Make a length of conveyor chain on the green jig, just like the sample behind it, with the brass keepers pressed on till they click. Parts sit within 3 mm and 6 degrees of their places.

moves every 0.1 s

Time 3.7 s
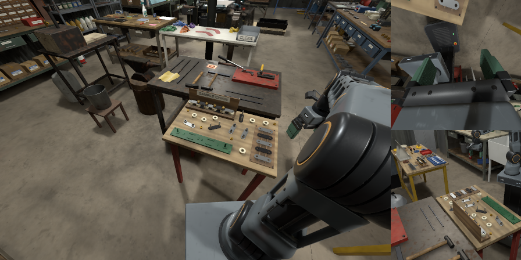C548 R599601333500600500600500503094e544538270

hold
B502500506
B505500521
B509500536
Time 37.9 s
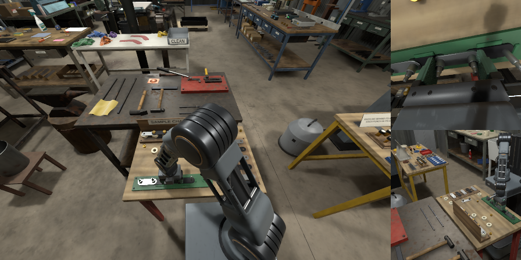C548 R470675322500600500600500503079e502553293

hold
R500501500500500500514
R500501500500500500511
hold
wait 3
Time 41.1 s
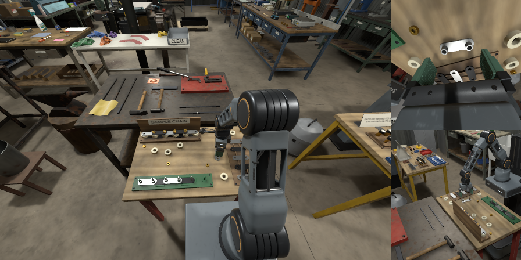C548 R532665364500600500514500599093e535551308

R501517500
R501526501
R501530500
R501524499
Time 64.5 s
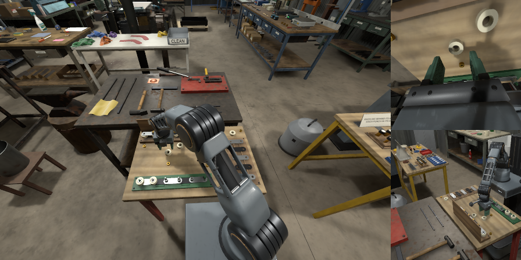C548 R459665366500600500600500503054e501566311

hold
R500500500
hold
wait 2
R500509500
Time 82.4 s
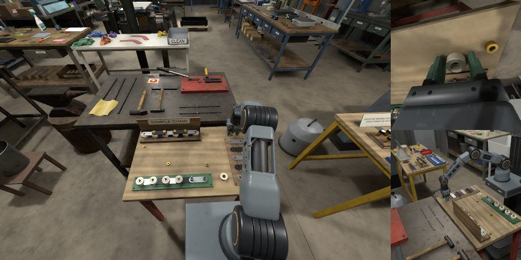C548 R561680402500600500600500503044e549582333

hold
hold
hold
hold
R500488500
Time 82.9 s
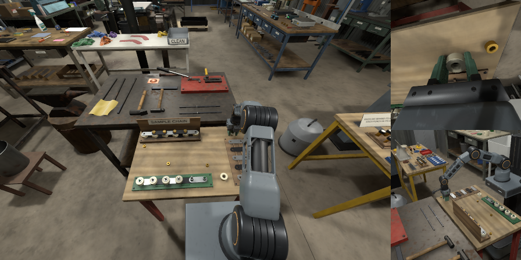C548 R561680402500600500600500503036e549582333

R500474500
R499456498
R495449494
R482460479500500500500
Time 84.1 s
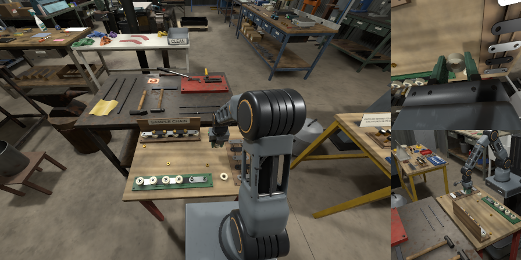C548 R526658361500600500600500503036e533547301

R458500449
R458500449
R459501450
R458501450
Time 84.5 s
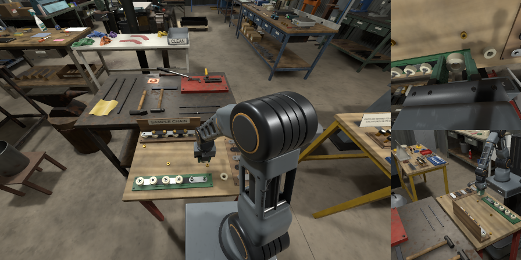C548 R507658339500600500600500503036e527542289

R461501453
R471508465
R483514480
R493511492
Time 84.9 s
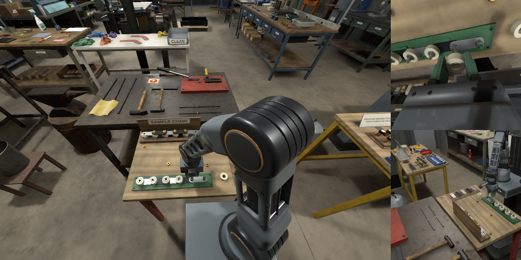C548 R494661324500600500600500503036e523542284

hold
hold
hold
hold
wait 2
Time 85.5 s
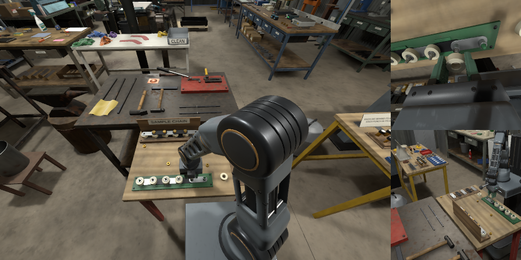C548 R494662323500600500600500503036e522542284

R500508500
R501517500
R501520501
R500519501
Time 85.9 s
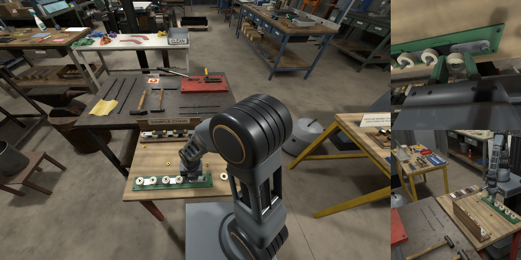C548 R494668323500600500600500503036e519544289

R500516500
R500513500
R500512500
R500510500
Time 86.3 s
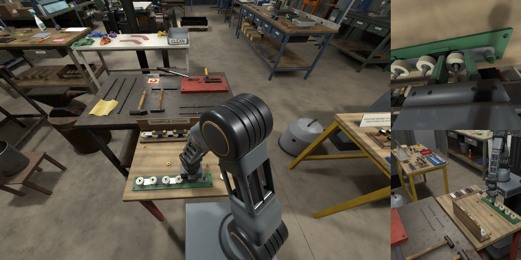C548 R494674323500600500600500503036e515547294

R500505499
hold
R500500500
hold
R500500500500500500514
R500500500500500500511
hold
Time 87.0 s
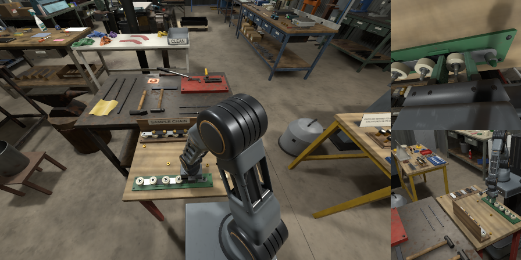C548 R494675323500600500600500503036e514548295

hold
hold
hold
R500498500
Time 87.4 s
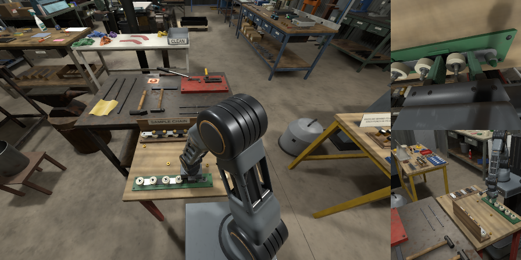C548 R494675323500600500600500503047e514548295

R500487500
R503475501500500500507
R516468502499498500500
R532468503498496500500
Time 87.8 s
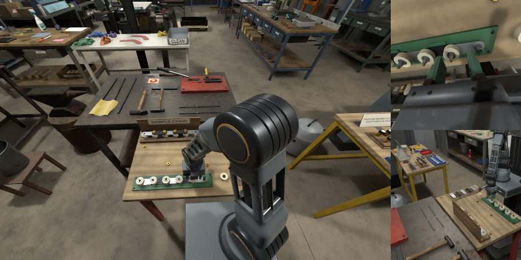C548 R499664324500600499600501505047e521543288

R549480505498494500500
R561493506497492499500
R566500507496492499500
R564502506497492499500
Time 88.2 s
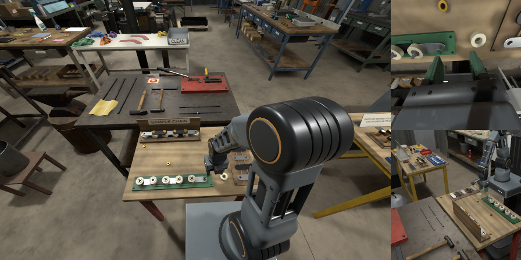C548 R525661326500600495599501516054e533540283

R548508504498494498500
R528514502499496498500
R512511502
hold
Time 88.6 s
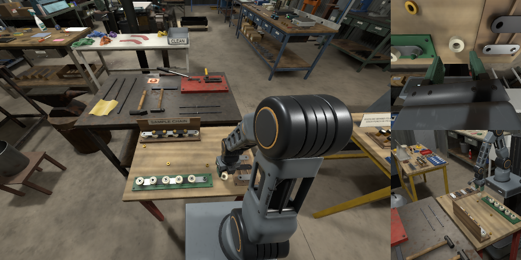C548 R535665327501600493598500521054e537541288

hold
hold
hold
hold
hold
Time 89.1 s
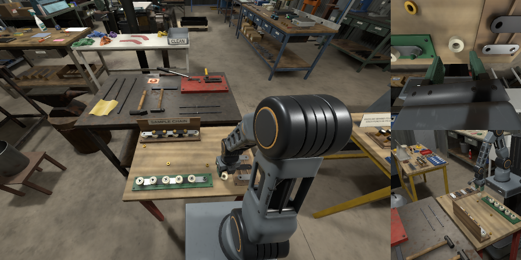C548 R535665327502600494598500521054e537541288

R501509500
R501519500
R501528501
R501532501
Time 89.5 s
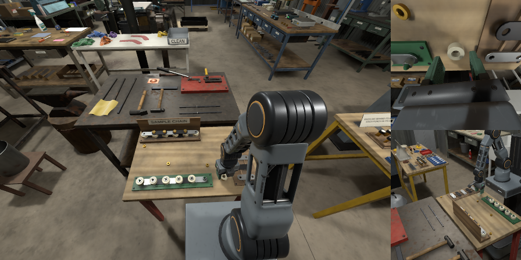C548 R536674327502600493598500521054e536545296

R501526500
R500515500
R500506500
hold
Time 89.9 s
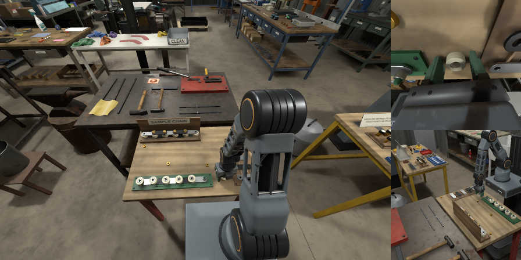C548 R536680328502600494598500521054e536549305

hold
R500500499500500500472
hold
R500500500
hold
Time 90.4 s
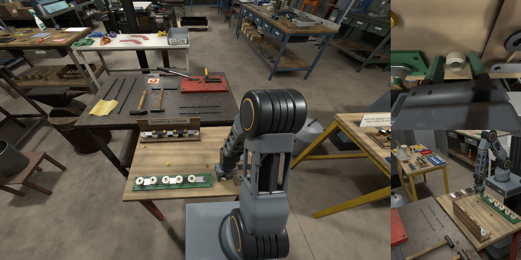C548 R536680327502600494598500521054e536550305

hold
hold
hold
hold
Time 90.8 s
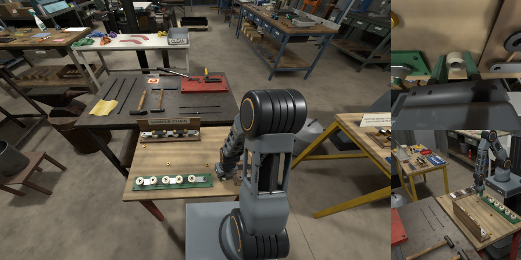C548 R536680327502600494598500521036e536550305

hold
hold
R500489500
R500477500
R500462500
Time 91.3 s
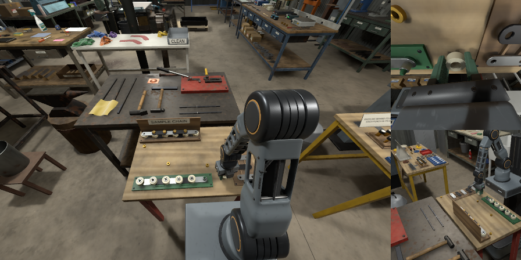C548 R536673327502600494598500521036e536546300

R496453500
R480459497499504500500
R461473493499508500500
R448487492500510500500
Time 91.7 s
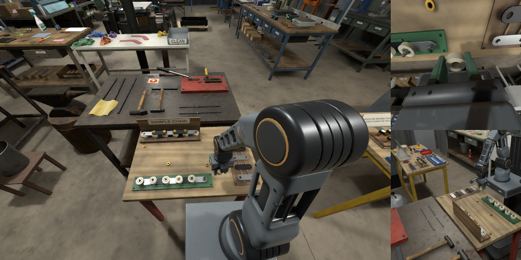C548 R524658326502600493599499513036e535539281

R447497491500511501500
R461507493499508501500
R478514496499504501500
R491511499500502501500
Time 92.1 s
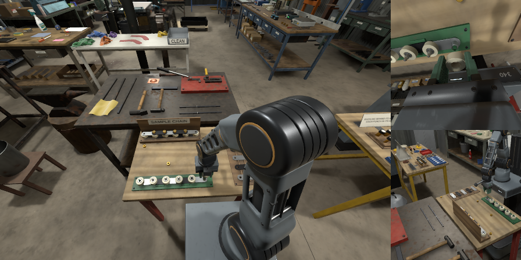C548 R510661323501600493600500504036e529540283

R497504500
hold
hold
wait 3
R501508500
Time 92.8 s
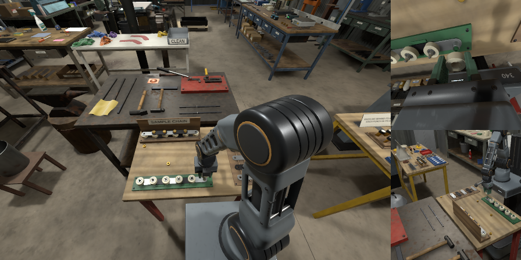C548 R510661323500600493600500504036e528541284

R501517500
R501520501
R500519500
R500516500
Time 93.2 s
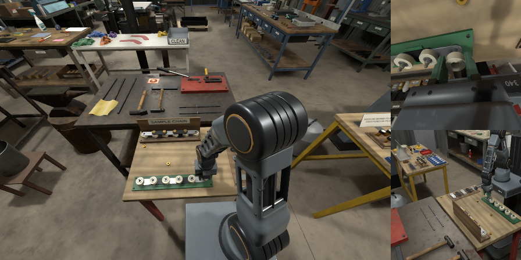C548 R510669324500600493600500503036e525544292

R500513500
R500511500
R500509500
R500505500
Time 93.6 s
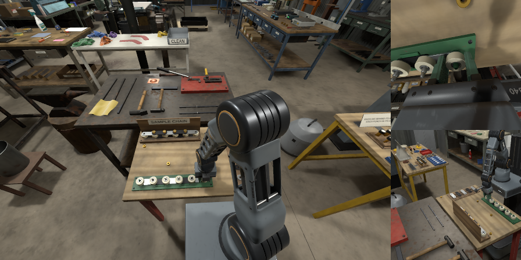C548 R510675324500600493600500504036e523547297

R500502500
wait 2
R500500500500500500514
R500500500500500500511
hold
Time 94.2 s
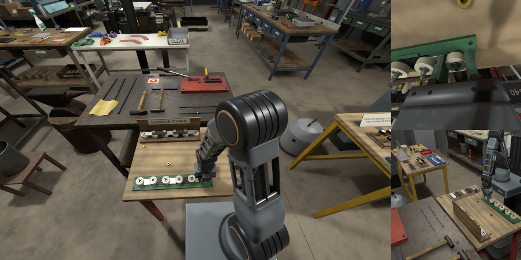C548 R510675324500600493600500503036e523547297

hold
hold
hold
hold
hold
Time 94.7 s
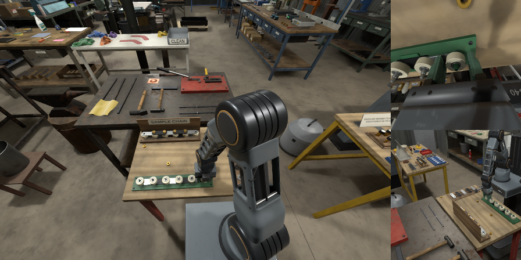C548 R510675324500600493600500503047e523547297

R500494500
R500484500
R505473502500504500497
R513466507500511500507
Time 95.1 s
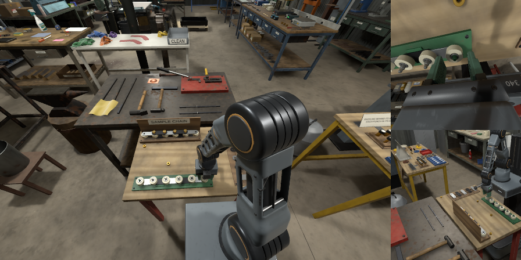C548 R511666324500600493600500499047e526543291

R526471516501522499500
R540486525501535498500
R550497531501543498500
R553501532501545498500
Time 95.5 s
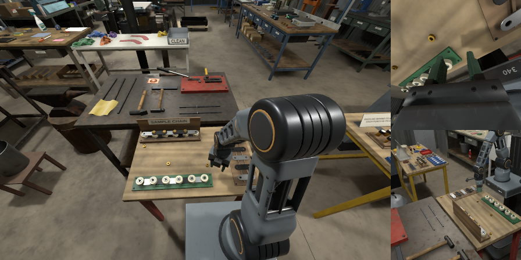C548 R529661335498600495586499448044e534541288

R553501532502546498500
R554501533502547497500
R554501533502547497500
R552501532502545497500
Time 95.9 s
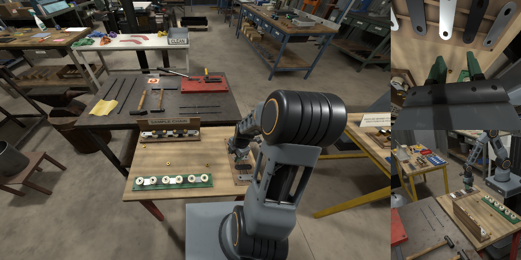C548 R552661349499600499533499406044e543544295

R543505526501537498500
R527512516501523499500
R512513507501510499500
R504508502
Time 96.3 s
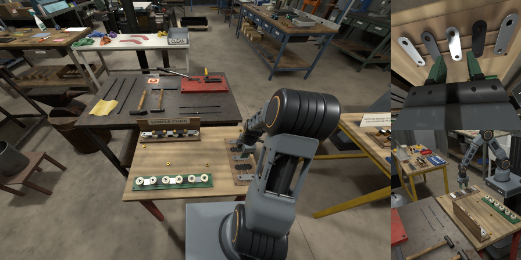C548 R563665354500600500504500400044e549549302

hold
hold
hold
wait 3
R500507500
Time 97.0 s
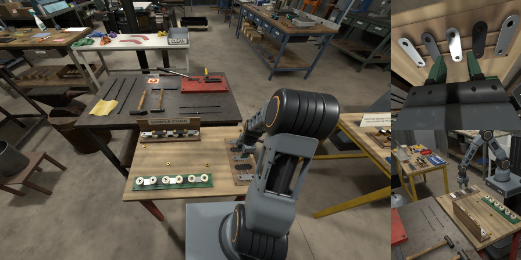C548 R563665354500600500504500400044e549549303

R501515501
R501523501
R501526501
R501521500
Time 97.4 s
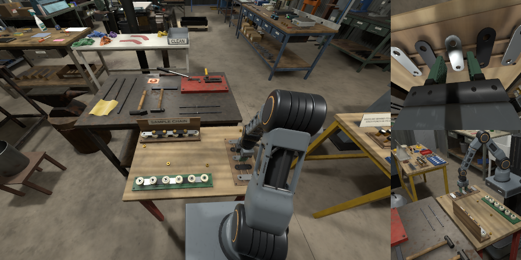C548 R563675355500600500504500400044e551554309

R501513500
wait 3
R500500500500500500473
hold
hold
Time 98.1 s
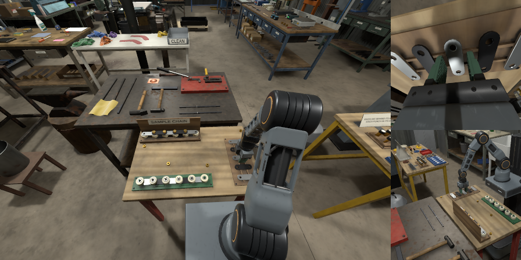C548 R563677355500600500504500400044e551556311

hold
hold
hold
hold
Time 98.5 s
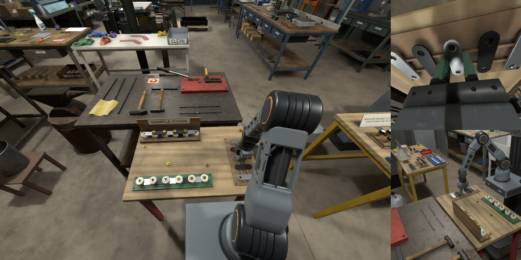C548 R563677355500600500504500400029e551556311

hold
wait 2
R500487500
R498473499
R492458497
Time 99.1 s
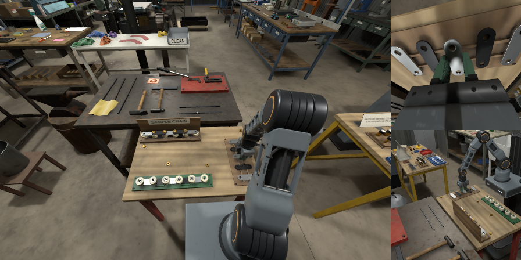C548 R563672355500600500504500400028e550552307

R482453495
R462468489
R444488484
R436498482
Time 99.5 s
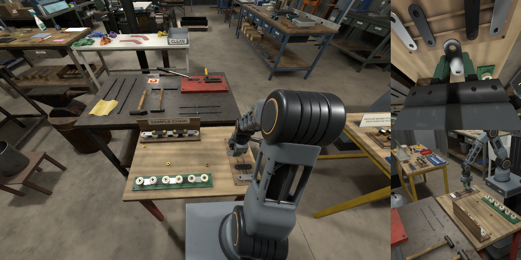C548 R548658351500600500504500400028e541544295

R435500481
R435500481
R434500481
R435500481
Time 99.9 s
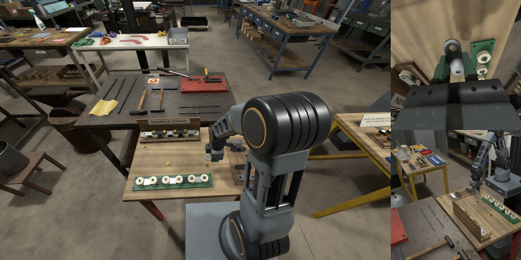C548 R519658343501600500504500400028e531542290

R436500481
R435500482
R434501482
R435501482500501500500
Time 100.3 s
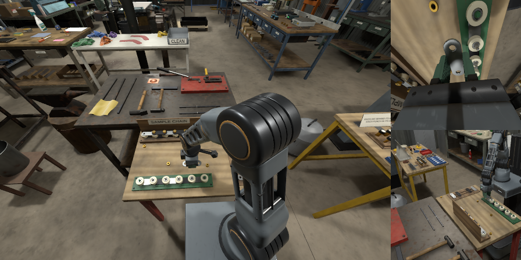C548 R491658335500600500504500400028e521544289

R435500481
R434500481
R434500481
R434501482
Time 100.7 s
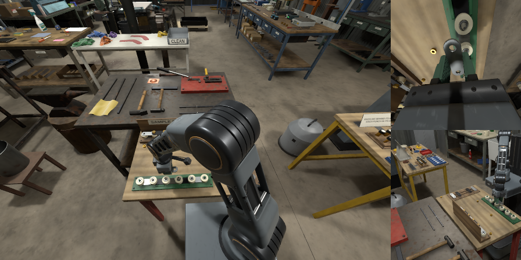C548 R463658327501600500503500400028e508548288

R438502483
R453508487
R473514492
R488511497
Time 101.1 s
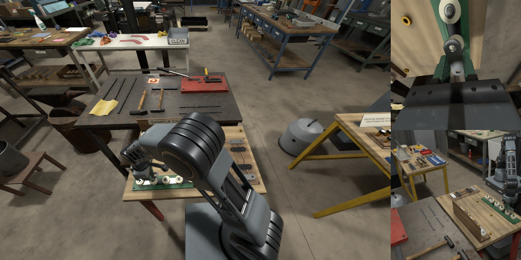C548 R443661322501600500503500400028e496555288

R496504499
hold
hold
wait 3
R494502499
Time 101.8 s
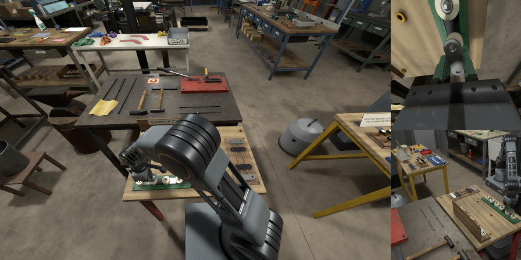C548 R442662322500600500503500400028e495555289

R489505498
R492508498
R497510500
R500511500
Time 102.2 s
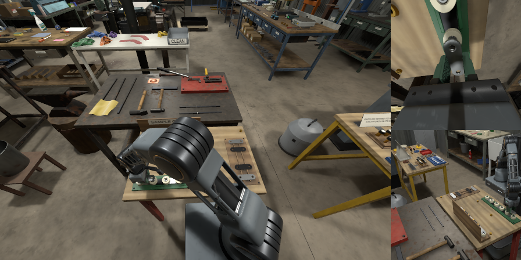C548 R438666321500600500503500400028e492558289

R500512500
R501512500
R500510500
R501506500
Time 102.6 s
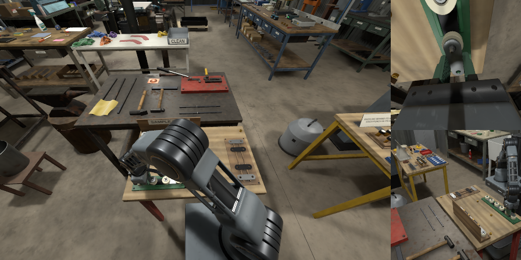C548 R438671321500600500503500400028e490561291

hold
hold
R500501500500500499515
R500501500500500499511
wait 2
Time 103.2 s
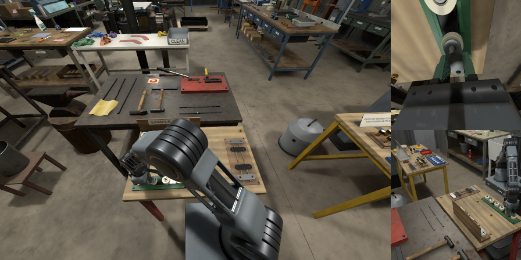C548 R438671321500600500503500400028e489561291

hold
hold
R501498500
R500488500
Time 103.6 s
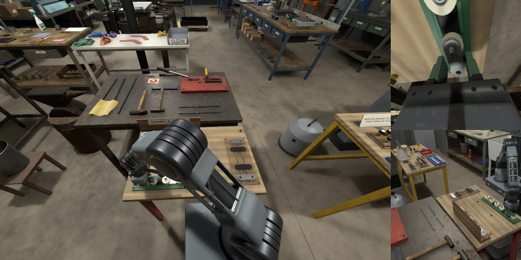C548 R438671321500600500503500400039e489561291

R503478502500500500505
R519476509
R536480518
R548488525
